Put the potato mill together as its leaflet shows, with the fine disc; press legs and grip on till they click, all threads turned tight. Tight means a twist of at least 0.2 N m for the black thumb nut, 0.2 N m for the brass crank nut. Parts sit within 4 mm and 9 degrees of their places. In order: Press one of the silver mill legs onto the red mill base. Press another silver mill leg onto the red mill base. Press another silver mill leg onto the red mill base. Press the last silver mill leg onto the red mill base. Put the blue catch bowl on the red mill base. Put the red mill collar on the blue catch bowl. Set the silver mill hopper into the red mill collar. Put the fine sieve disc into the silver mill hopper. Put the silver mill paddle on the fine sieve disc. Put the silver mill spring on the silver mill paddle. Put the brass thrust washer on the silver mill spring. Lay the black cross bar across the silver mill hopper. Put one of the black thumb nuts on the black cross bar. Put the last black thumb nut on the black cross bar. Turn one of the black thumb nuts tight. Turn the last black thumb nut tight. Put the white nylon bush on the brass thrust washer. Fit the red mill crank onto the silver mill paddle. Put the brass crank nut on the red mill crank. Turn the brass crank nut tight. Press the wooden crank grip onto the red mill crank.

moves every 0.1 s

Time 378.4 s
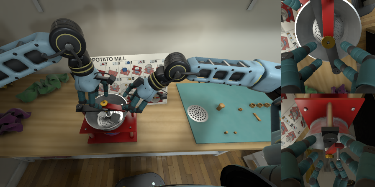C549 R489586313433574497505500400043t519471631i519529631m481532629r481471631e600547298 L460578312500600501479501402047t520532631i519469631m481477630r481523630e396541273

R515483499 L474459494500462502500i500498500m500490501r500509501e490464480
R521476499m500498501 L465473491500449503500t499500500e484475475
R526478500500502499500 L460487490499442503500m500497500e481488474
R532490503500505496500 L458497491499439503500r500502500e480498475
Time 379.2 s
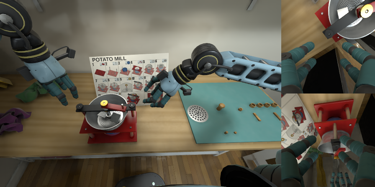C549 R510582317439579505492500400042t519471631i519529631m481529631r481471631e615546283 L437568308498600496583500444050t519533631i519467631m481467631r481533631e385532256

R575526516497522486500 L458501490497438502500
R575526517496522486500 L457501491496438501500
R575526517495522486500 L456501491496438500500
R575527517494522486500 L456501491497438499500e488508472
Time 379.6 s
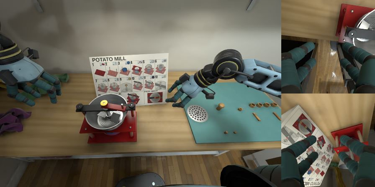C548 R535591324454587516467499406042t519471631i519529631m481529631r481471631e623549268 L422568305502600491599499515050t519533631i519467631m481467631r481533631e379535247

R575526517493522486500 L457501491497438499500e489508471
R575526517493522487500 L457501491497439499500e490509470
R576526518492522487500 L457501490497439499500e492509472
R576527518491522488500 L457501490498438498500
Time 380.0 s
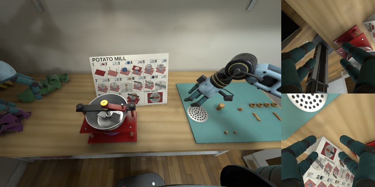C548 R564601331473595518441499419042t519471631i519529631m481529631r481471631e625550260 L405569301512599493555500584050t519533631i519467631m481467631r481533631e376538236

R576526519491523488500 L459501491499441498500
R576526518490523489500 L464501492500447498500
R576526518490522490500 L472500493500459499500
R576527518489522490500 L484500495499476499500
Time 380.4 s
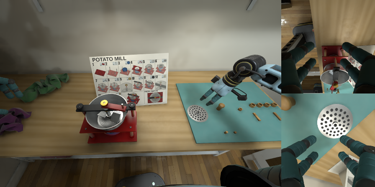C548 R591610338489599511422498438042t519471631i519529631m481529631r481471631e625551261 L392569299517599502493499600050t519533631i519467631m481467631r481533631e374543227

R571525517490521491500 L493500497499490500500
R559521514491517493500 L499500499
R543515510494513495500
R524508505
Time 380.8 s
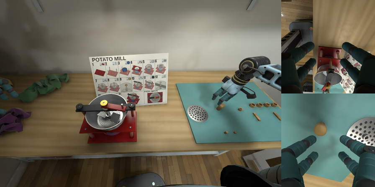C548 R610617343497600502411498454042t519471631i519529631m481529631r481471631e623552267 L390569298517599502484500599050t519533631i519467631m481467631r481533631e374543226

hold
hold
hold
R500500499500500499500
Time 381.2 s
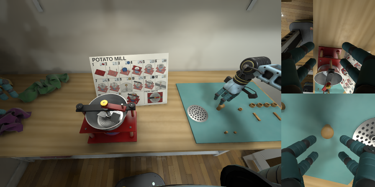C548 R614618344499600500409499458042t519471631i519529631m481529631r481471631e623552268 L390569298517599502484500599050t519533631i519467631m481467631r481533631e374543226

R500503499
R501511499499500499500
R501518499499500498500
R501520499
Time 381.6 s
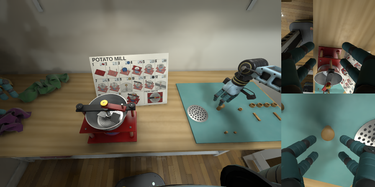C548 R615622344500600499409500458042t519471631i519529631m481529631r481471631e622552269 L390569298517599502484500599050t519533631i519467631m481467631r481533631e374543226

R500515499
R500508499
R500503499
hold
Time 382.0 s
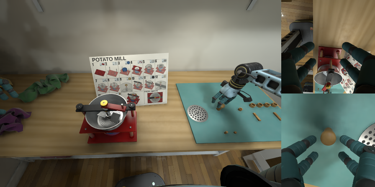C548 R615626344501600499409501458042t519471631i519529631m481529631r481471631e622553270 L390569298517599502484500599050t519533631i519467631m481467631r481533631e374543226

hold
R500499499500499500500t500504500i500497500m500496500r500504500
R500499499500497500500t500512500i500488500m500488500r500513500
Rt500512500m500488500
R499499499500496500500t500505500i500489500m500490500r500506500
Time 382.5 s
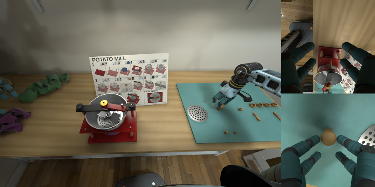C548 R615626344501600499410501456030t519478631i519524631m481523631r481478632e622553270 L390569298517599502484500599050t519533631i519467631m481467631r481533631e374543226

Rt500502500i500499500r500505500
R499499498501496500500t500505498i500494498m500495498r500507497
R499500498501496500500t500511496i500487495m500489495r500514494
Rt500514494i500480492m500484492r500518491
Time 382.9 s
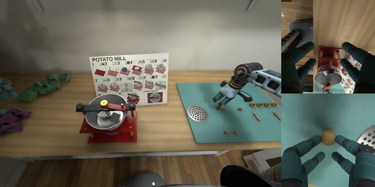C548 R615626344501600500412501453023t519481631i519520631m481515630r481486630e622553269 L390569298517599502484500599050t519533631i519467631m481467631r481533631e374543226

R500498499500498500500t500513495r500514494
R500494499i500480492m500491496
R500482499
R497467499500499500500
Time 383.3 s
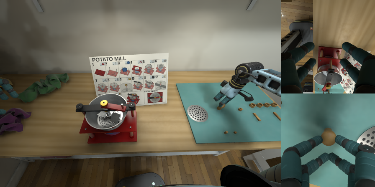C548 R614624343501600500413501450021t519483630i519520631m481507627r481495627e622553269 L390569298517599502484500599050t519533631i519467631m481467631r481533631e374543226

R489449497500497500500
R479438494500495500500
R464438489500492500500
R450446486499489500500
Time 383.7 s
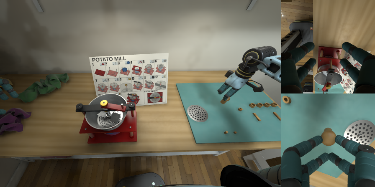C548 R608605342501600501416501446021t519483630i519520631m481507627r481495627e623550267 L390569298517599502484500599050t519533631i519467631m481467631r481533631e374543226

R438459483499486500500
R431469482499484501500
R427476480499483501500
R426479479499482501500
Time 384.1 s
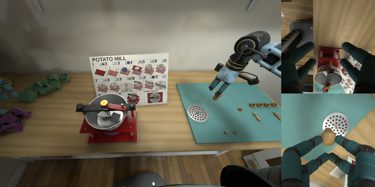C548 R589594337502600501425502434021t519483630i519520631m481507627r481495627e622549270 L390569298517599502484500599050t519533631i519467631m481467631r481533631e374543226

R425480479499482501500e486493529
R424480479499482501500e482492534
R424480479499482501500e476488539
R425480479499482501500
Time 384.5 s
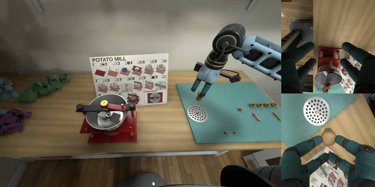C548 R560586329501600501442502418021t519483630i519520631m481507627r481495627e617547280 L390569298517599502484500599050t519533631i519467631m481467631r481533631e374543226

R425480480500483501500
R425480479500483501500
R425480479500483501500
R425481479499482501500
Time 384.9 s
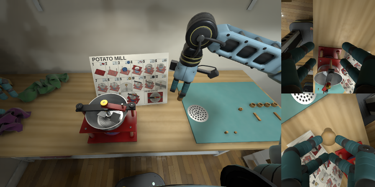C548 R538579323502600501458502409021t519483630i519520631m481507627r481495627e604542295 L390569298517599502484500599050t519533631i519467631m481467631r481533631e374543226

R425481479499482501500i500479492
R425480479499482501500e438479531
R425480478500482502500e435473523
R425480479500483502500e433472516
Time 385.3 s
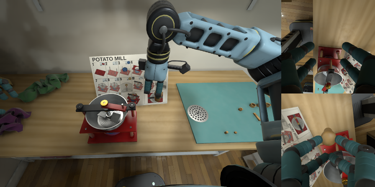C548 R513573317502600501478501402021t519483630i519520631m481507627r481495627e582535306 L391569298517599502484500599050t519533631i519467631m481467631r481533631e374543226

R426481478500483502500e431476510
R429482479500483501500
R441489483500486501500
R457496487500490501500
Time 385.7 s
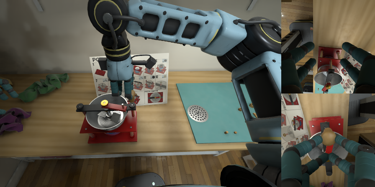C548 R485566309502600501500501400021t519483630i519520631m481507627r481495627e560527309 L391569298517599502484500599050t519533631i519467631m481467631r481533631e375543226

R476501492500494502500
R490503496
hold
hold
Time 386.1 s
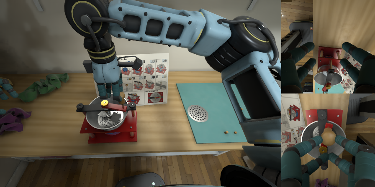C548 R479567308500600501505501400021t519483630i519520631m481507627r481495627e554527308 L391569298517599502484500599050t519533631i519467631m481467631r481533631e375543226

hold
hold
hold
R502500499
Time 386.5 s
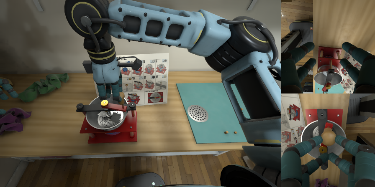C548 R479567307500600501505501400021t519483630i519520631m481507627r481495627e554528308 L391569298517599502484500599050t519533631i519467631m481467631r481533631e375543226

R503500499
hold
R503499499t500511497i500479491 L501499499
hold
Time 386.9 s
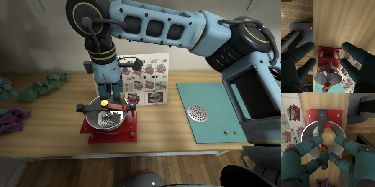C548 R479567307500600501505501400021t519483630i519520631m481507627r481495627e554528308 L391569298517599502484500599050t519533631i519467631m481467631r481533631e375543226

hold
hold
R501502498t500515494i500476489m500489494r500511494
R501505498500500499500t500522490i500467482m500480488r500519488
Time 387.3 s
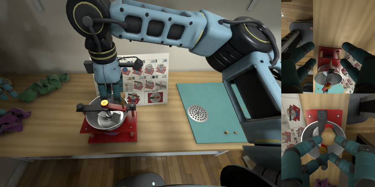C548 R479567307500600501505501400021t519482631i519519630m481507627r481495627e554528309 L391569298517599502484500599050t519533631i519467631m481467631r481533631e375543226

R501507498i500466481m500479487r500520487
R502506499t500523490i500465480m500478487r500521487
R502506499
R502506499
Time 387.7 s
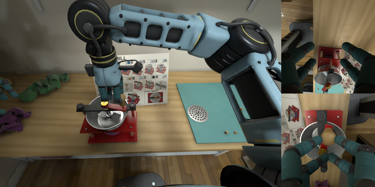C548 R479569307501600501505501400020t519483630i519519630m481506627r481496626e554529309 L391569298517599502484500599050t519533631i519467631m481467631r481533631e375543226

R501508499
R501509499
R501511499t500522491i500466482m500480488r500519488
R501510500
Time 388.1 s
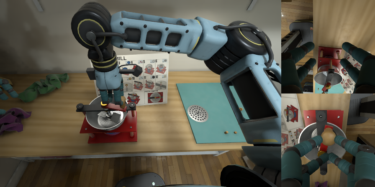C548 R479572307501600501505501400020t519483631i519519630m481506627r481496627e554530309 L391569298517599502484500599050t519533631i519467631m481467631r481533631e375543226

R502507502500495500500t500521491i500467482m500481488
R503503504500490500500t500520491i500468483m500482489r500517489
R503501505500487501500t500519492i500469484m500483490r500517490
R503500506500486501500r500516490
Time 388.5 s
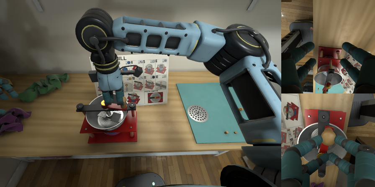C548 R480574309501600501514500401020t519483631i519519630m481506627r481496627e555531310 L391569298517599502484500599050t519533631i519467631m481467631r481533631e375543226

R502499506501486500500i500470484
R502500506501486500500i500470485m500484491r500516491
R501503504
R502506501
